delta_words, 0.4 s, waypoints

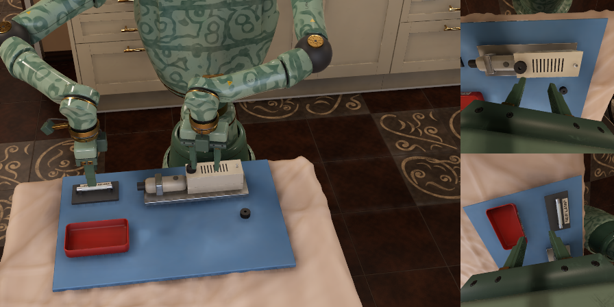R -327 1031 1139, -1 100 0, -13 0 99, 46. L -58 1052 1199, 0 100 0, 99 0 -12, 46. Base. Camera 1949, 0 65 76, 100 0 0

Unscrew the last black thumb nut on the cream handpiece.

R right 0 L left 32 down 2 away 21 cw 43 B500500500
